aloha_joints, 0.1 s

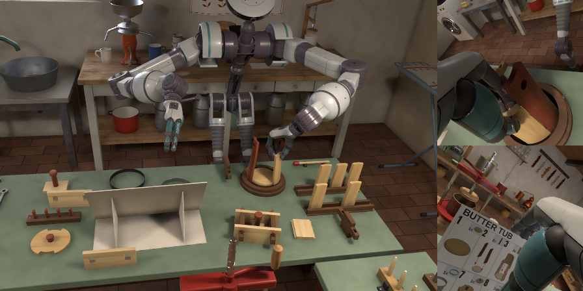R joints 66 65 -31 115 32 -70 47, 777 -431 312, 39 -13 -91, 90 -15 40, 119, tips 21 -14 152, 30 130 154, 6 130 155. L joints 114 30 -98 81 128 -81 -89, 700 37 185, 1 3 -100, 71 70 3, 8, tips 21 -43 153, 33 -71 155, 9 -71 155. Torso joints 479. Base. Camera 2053 -515 1121, -83 17 -54, 17 98 5
[1.993, 0.516, -1.715, 1.420, 2.228, -1.413, -1.552, 0.06, 0.021, -0.043, 0.153, 0.033, -0.071, 0.155, 0.009, -0.071, 0.155, 1.153, 1.127, -0.544, 2.003, 0.564, -1.219, 0.817, 1.00, 0.021, -0.014, 0.152, 0.030, 0.130, 0.154, 0.006, 0.130, 0.155, 0.479, 0.000, 0.000, 0.000]

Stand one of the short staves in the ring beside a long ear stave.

[1.982, 0.518, -1.713, 1.419, 2.226, -1.402, -1.550, 0.00, 0.024, -0.066, 0.145, 0.031, -0.060, 0.151, 0.008, -0.059, 0.150, 1.153, 1.128, -0.544, 2.002, 0.564, -1.218, 0.817, 1.00, 0.021, -0.014, 0.152, 0.030, 0.130, 0.154, 0.006, 0.130, 0.155, 0.479, 0.000, 0.000, 0.000]
